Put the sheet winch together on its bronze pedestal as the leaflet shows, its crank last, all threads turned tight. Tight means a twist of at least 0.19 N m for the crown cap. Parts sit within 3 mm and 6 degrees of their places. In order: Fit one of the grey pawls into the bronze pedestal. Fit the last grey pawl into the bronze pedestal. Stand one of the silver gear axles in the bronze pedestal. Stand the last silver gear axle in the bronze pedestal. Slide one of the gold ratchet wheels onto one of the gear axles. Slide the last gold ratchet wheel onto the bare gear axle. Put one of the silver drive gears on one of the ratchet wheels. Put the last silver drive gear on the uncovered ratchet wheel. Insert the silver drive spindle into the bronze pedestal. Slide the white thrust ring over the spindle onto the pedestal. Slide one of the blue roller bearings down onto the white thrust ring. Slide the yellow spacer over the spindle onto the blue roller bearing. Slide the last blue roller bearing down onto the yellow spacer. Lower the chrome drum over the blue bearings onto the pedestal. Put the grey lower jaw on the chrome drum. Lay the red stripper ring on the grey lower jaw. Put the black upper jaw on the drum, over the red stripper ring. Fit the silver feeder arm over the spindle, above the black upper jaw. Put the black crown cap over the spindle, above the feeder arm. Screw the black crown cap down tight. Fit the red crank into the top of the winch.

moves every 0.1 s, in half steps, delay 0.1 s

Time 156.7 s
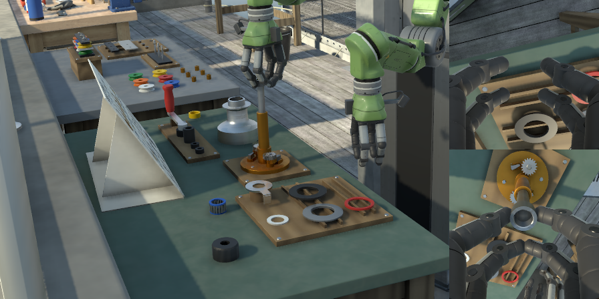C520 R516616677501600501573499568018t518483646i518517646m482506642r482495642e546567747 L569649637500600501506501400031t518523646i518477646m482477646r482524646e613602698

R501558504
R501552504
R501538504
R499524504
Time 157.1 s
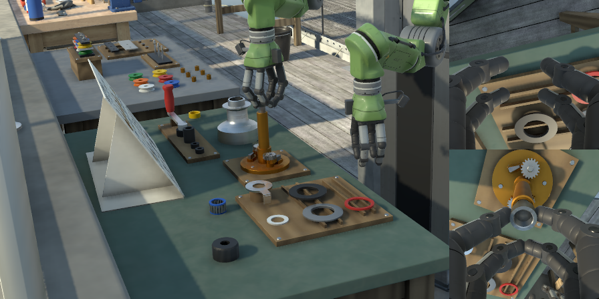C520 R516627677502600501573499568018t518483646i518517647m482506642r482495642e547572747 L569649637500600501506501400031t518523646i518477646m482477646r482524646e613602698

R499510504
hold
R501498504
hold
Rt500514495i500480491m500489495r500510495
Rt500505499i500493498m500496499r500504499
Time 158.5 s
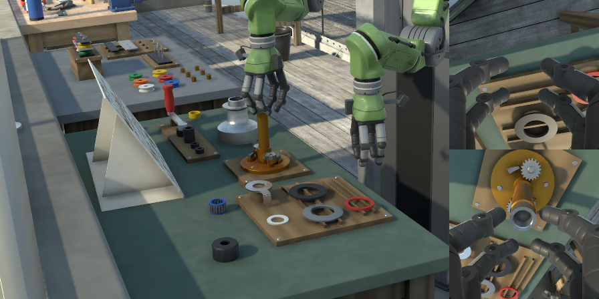C520 R516629677501600500573499568035t518474646i518525647m482519645r482482645e547573748 L569649637500600501506501400031t518523646i518477646m482477646r482524646e613602698

Rt500501500m500506501r500494501
Rt500501500m500503501
Rm500502501r500498501
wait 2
R501492502
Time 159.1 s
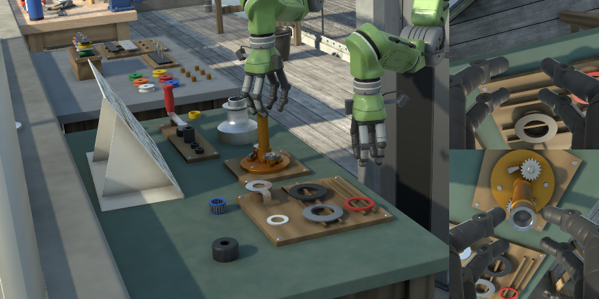C520 R516629677501600500573499568035t518475647i518525647m482525646r482475647e547573748 L569649637500600501506501400031t518523646i518477646m482477646r482524646e613602698

R501484502i500499500r500501500
R497472505t500505499i500492498m500493498r500508498
R496462514500498500500t500502500i500498500m500499500r500501500
R487458530500496500500t500507499i500491498m500491498r500509498
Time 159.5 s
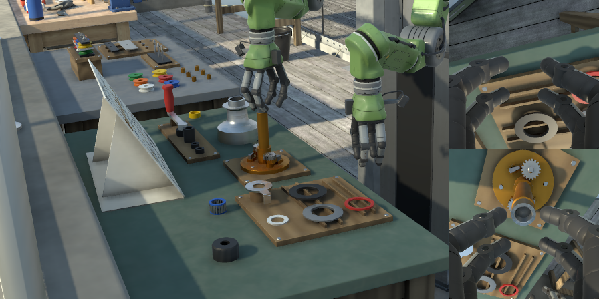C520 R515624678501600500573499568027t518478646i518521646m482521646r482479646e547571748 L569649637500600501506501400031t518523646i518477646m482477646r482524646e613602698

R474462550500492500500t500499501i500502501m500502501r500497501
R460476578500486500500i500503501
R448486599502482499500
R442496612502480499500
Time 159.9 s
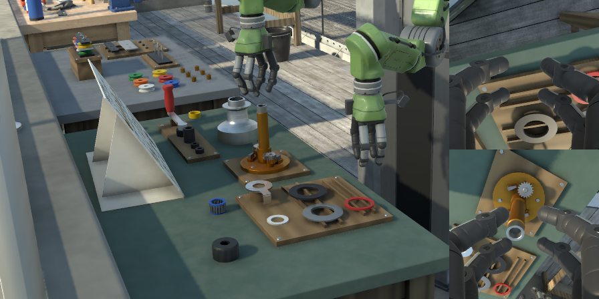C520 R508618692501600500567499574029t518477647i518522647m482522646r482477647e545572758 L569649637500600501506501400031t518523646i518477646m482477646r482524646e613602698

R438498619502478499500
R437500622502478499500
R436500620501478502500
R438500619501478502500
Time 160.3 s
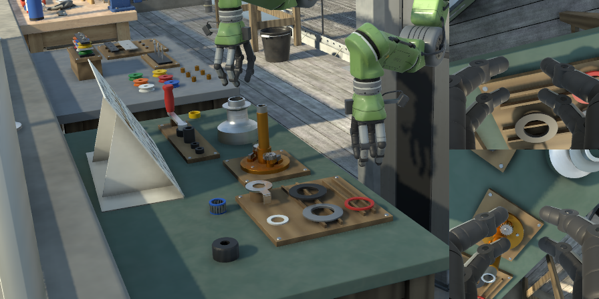C520 R495618717501600500554500584030t518477647i518523647m482523647r482477647e545573773 L569649637500600501506501400031t518523646i518477646m482477646r482524646e613602698

R437500622503478501500
R437500622502478499500
R437504622502476499500
R436510620503476501500
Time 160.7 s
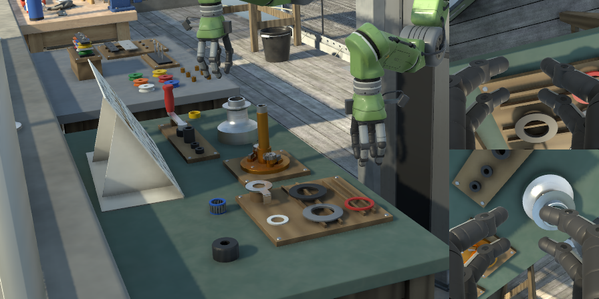C520 R482618741501600500540500592030t518477647i518523647m482523647r482477647e544573784 L569649637500600501506501400031t518523646i518477646m482477646r482524646e613602698

R437520617503478501500
R446532604501482502500
R455536586501484502500
R469530561501490502500
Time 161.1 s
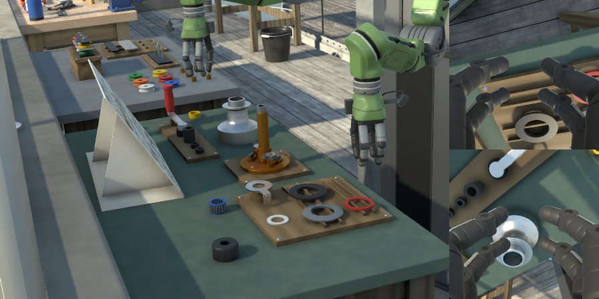C520 R470624763501600500527500596030t518477647i518523647m482523647r482477647e541574790 L569649637500600500506500400031t518523646i518477646m482477646r482524646e613602698

R483518537501494502500
R494510519
hold
hold
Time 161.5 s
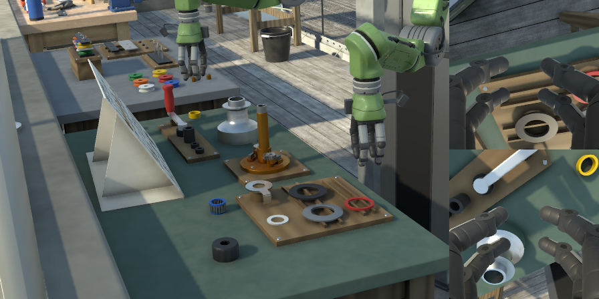C520 R468627768500600500524500597030t518477647i518523647m482523647r482477647e541575792 L569649637500600500506500400031t518523646i518477646m482477646r482524646e613602698

hold
hold
hold
R502498499
R503498497
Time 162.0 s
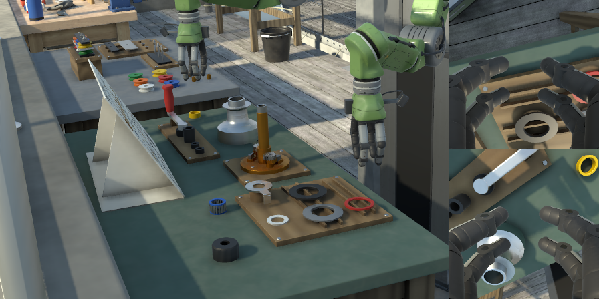C520 R468627768500600500524500597030t518477647i518523647m482523647r482477647e541575792 L569649637500600500506500400031t518523646i518477646m482477646r482524646e613602698

hold
hold
hold
B502501500
B509504500
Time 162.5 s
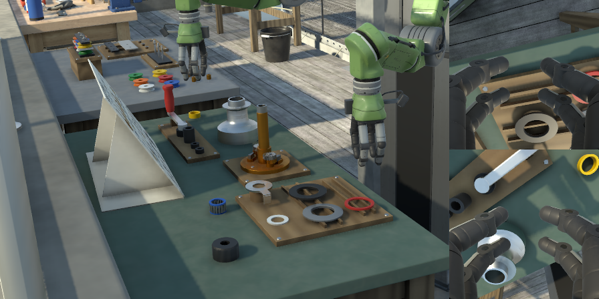C520 R468627767500600500525500597030t518477647i518523647m482523647r482477647e541575791 L569649637500600500506500400031t518523646i518477646m482477646r482524646e613602698

B520508500
R499502496 B531512500
B540516500
B546519499
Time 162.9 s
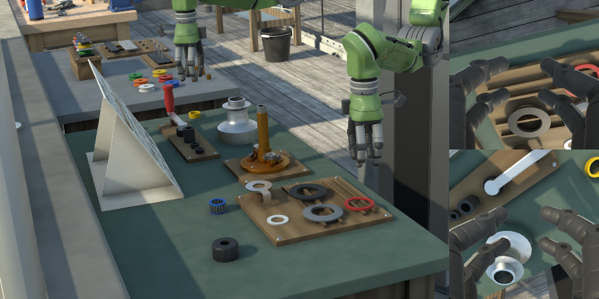C520 R464627760500600499525501597030t518477647i518523647m482523647r482477647e534575781 L564648630500600500506500400031t518523646i518477646m482477646r482524646e607602687

B550520499
B552521499
B552521500
B548519500
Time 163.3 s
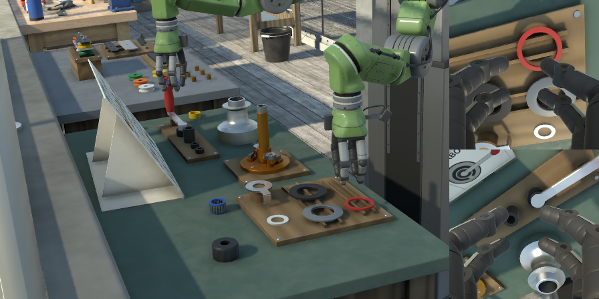C520 R451627739500600500525500597030t518477647i518523647m482523647r482477647e523575761 L551649609500600501506501400031t518523646i518477646m482477646r482524646e595602667

B543517500
B536515500
B527511500
B517507500
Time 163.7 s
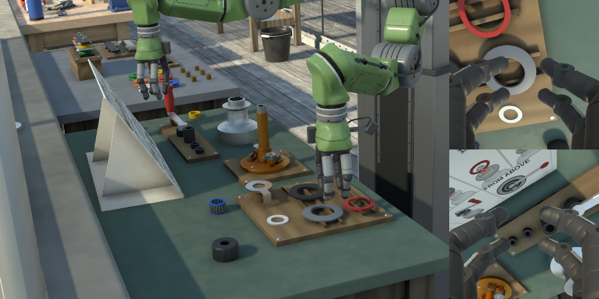C520 R442627723500600500525500597030t518477647i518523647m482523647r482477647e515575747 L542649593500600501506501400031t518523646i518477646m482477646r482524646e587602653

R504496507
hold
hold
hold
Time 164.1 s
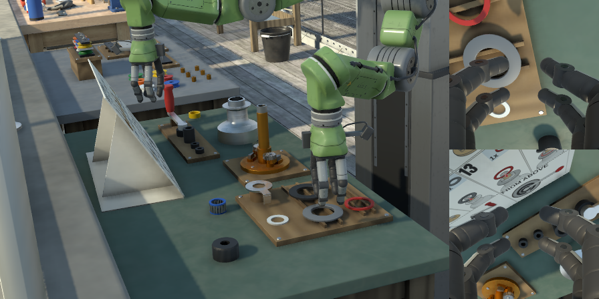C520 R441627721500600500525500597030t518477647i518523647m482523647r482477647e514575745 L541649591500600500506500400031t518523646i518477646m482477646r482524646e586603652

hold
hold
hold
hold
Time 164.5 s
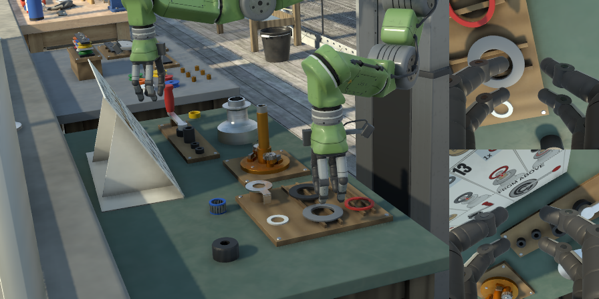C520 R441627721500600500525500597030t518477647i518523647m482523647r482477647e513575745 L541649591500600501506501400031t518523646i518477646m482477646r482524646e586602651

hold
hold
L501498504
L487500506500504500500
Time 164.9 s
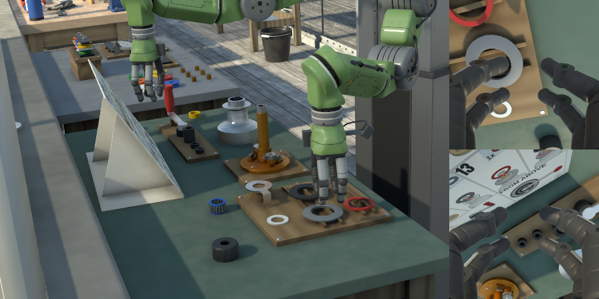C520 R441627721500600500525500597030t518477647i518523647m482523647r482477647e514575745 L541649591500600500506500400031t518523646i518477646m482477646r482524646e586602651

L471502509500508500500
L445506520500514500500
L423516529500520500500
L411530536498524501500
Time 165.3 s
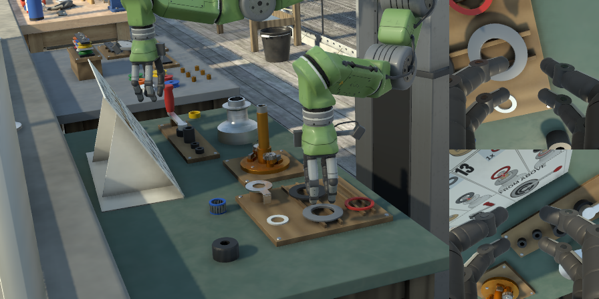C520 R441627721500600500525500597030t518477647i518523647m482523647r482477647e514575745 L533650594501600501498501400031t518523646i518477646m482477646r482524646e581601651

L413542535499524503500
L433538528499520503500
L459524517501512502500
L482512508
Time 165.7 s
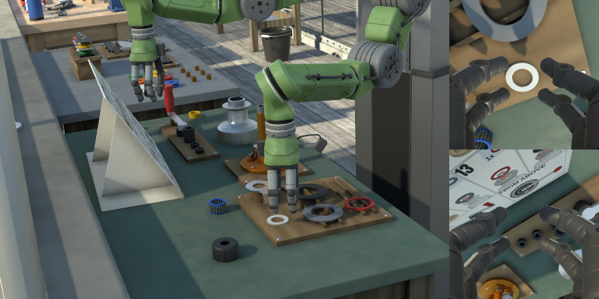C520 R441627721500600500525500597030t518477647i518523647m482523647r482477647e514575745 L517658600501600500483500401031t518523646i518477646m482477646r482524646e574599651

L496502501499502503500
hold
hold
hold
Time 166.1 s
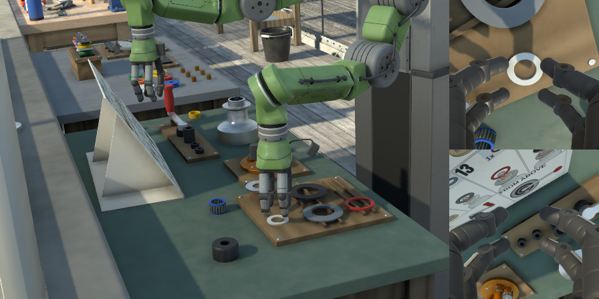C520 R441627721500600500525500597030t518477647i518523647m482523647r482477647e514575745 L515658600500600500482500402031t518523646i518477646m482477646r482524646e574599651

hold
L502500499
L504500499
L504500499
hold
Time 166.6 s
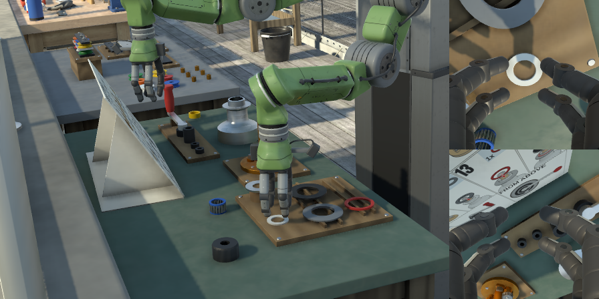C520 R441627721500600500525500597030t518477647i518523647m482523647r482477647e514575745 L515659600500600500482500402031t518523646i518477646m482477646r482524646e574599651

hold
L500504500
L498512501
L498516501
L500518500500500500500
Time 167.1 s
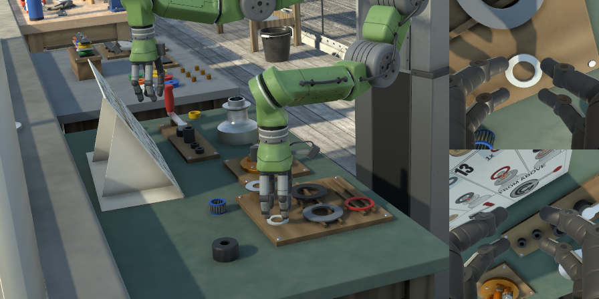C520 R441627721500600500525500597030t518477647i518523647m482523647r482477647e514575745 L515660600500600500482500402031t518523646i518477646m482477646r482524646e574599651

L503518501
L503514501
L503506501
hold
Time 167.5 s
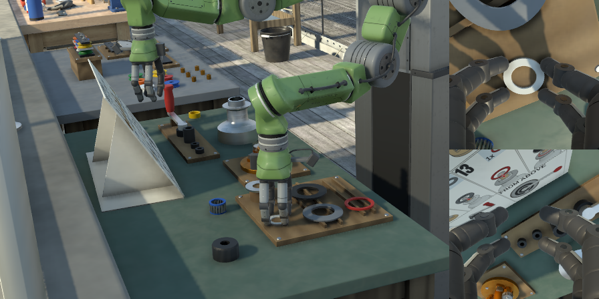C520 R441627721500600500525500597030t518477647i518523647m482523647r482477647e514575745 L515663600500600500482500402031t518523646i518477646m482477646r482524646e574599650

hold
Lt500498500i500502500m500502500r500498500
Lt500492500i500508500m500507500r500492500
Lt500489500i500511500m500511500r500489500
Lt500498499i500503499m500503499r500497499
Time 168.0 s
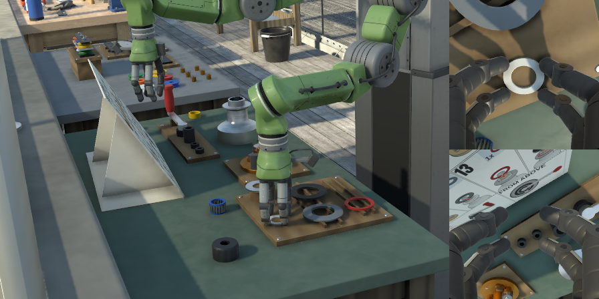C520 R441627721500600500525500597030t518477647i518523647m482523647r482477647e514575745 L515664600500600500482500402022t518518646i518480646m482480646r482520646e574599650

L503504501t500496498i500508497m500508497r500492497
Lt500493497i500513495m500513495r500487495
hold
hold
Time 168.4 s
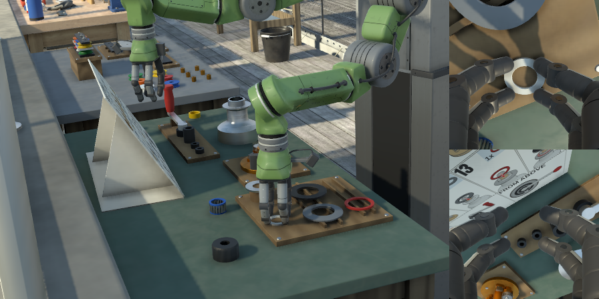C520 R441627721500600500525500597030t518477647i518523647m482523647r482477647e514575745 L515664600500600500482500402018t519516646i518482646m482483646r482518646e574599650

hold
L503496501
L503488501
L502472506
L502458514
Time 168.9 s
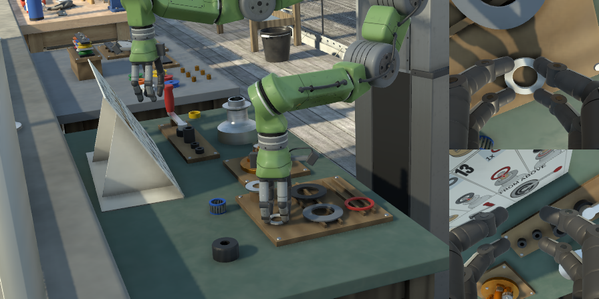C520 R441627721500600500525500597030t518477647i518523647m482523647r482477647e514575745 L515661600500600500482500402018t519516646i518482646m482483646r482519646e574599651

L500442534500498500500
L498430553502496499500
L498424577502494499500
L498424595502494499500
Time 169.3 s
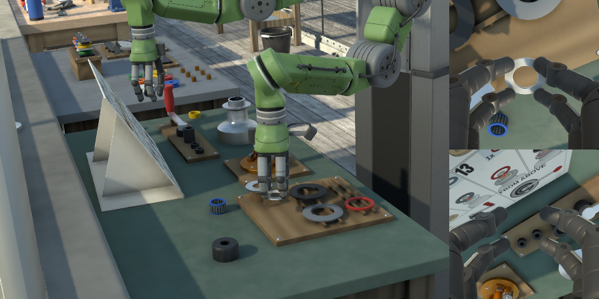C520 R441627721500600500525500597030t518477647i518523647m482523647r482477647e514575745 L515648610500600500484500401018t519516646i518482646m482483646r482519646e576601656

L496424611500494500500
L494424616502494499500
L495432607502494499500
L497440594502494499500
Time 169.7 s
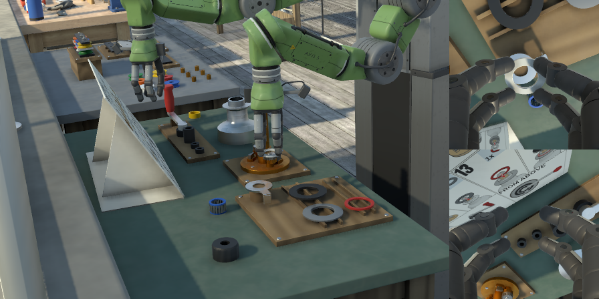C520 R441627721500600500525500597030t518477647i518523647m482523647r482477647e514575745 L514633633499600499489499401018t519516646i518482646m482483646r482519646e579599664

L500444590501494497500
L498446602502494499500
L497450613502494499500
L496462617502492499500
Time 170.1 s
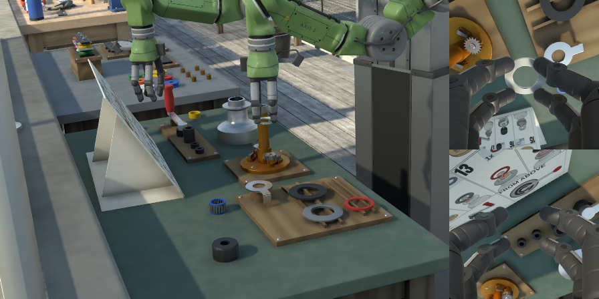C520 R441627721500600500525500597030t518477647i518523647m482523647r482477647e513575745 L513621654500600499493499400018t519516646i518482646m482483646r482519646e583587672

L497474614502492499500
Re500502500 L498488602502494499500e507476523
L498500583502496499500
L499514561503496501500
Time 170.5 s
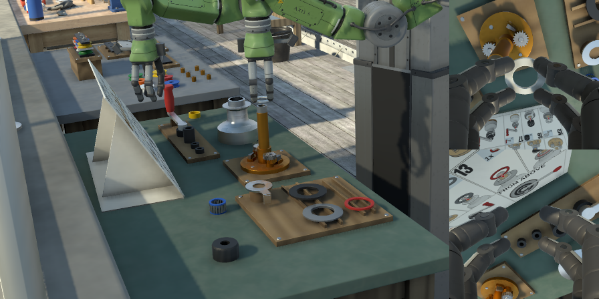C520 R441627721500600500525500597030t518477647i518523647m482523647r482477647e513575745 L512618675500600499498499400018t519516646i518482646m482483646r482519646e585582677

L500522540
L502520520
L502512508
L503506501
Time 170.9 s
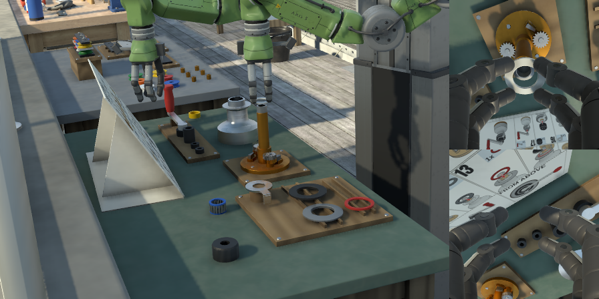C520 R441627721500600500525500597030t518477647i518523647m482523647r482477647e513575745 L512622681500600500499500400018t519516646i518482646m482483646r482519646e585586678

hold
hold
L504502499
L504506499
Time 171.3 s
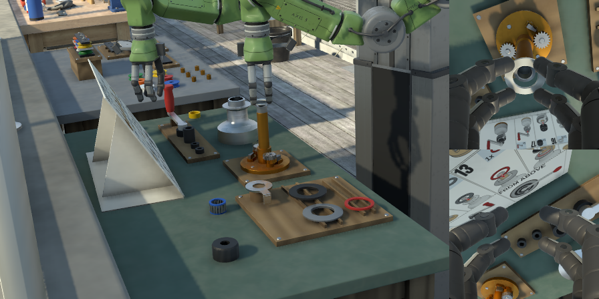C520 R441627721500600500525500597030t518477647i518523647m482523647r482477647e513575745 L512623681500600500499500400018t519516646i518482646m482483646r482519646e585586678

L503512501
L503518501e500504500
L502524499e504504501
L504534499e508508499
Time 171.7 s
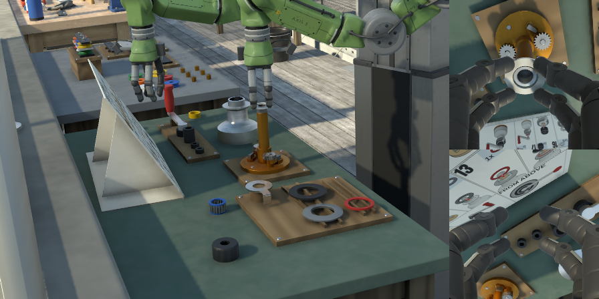C520 R441627721500600500525500597030t518477647i518523647m482523647r482477647e513575745 L512626681500600500499500400018t519516646i518482646m482483646r482519646e586588678

L504548499e510516499
L503556501
L502562499
L502562499
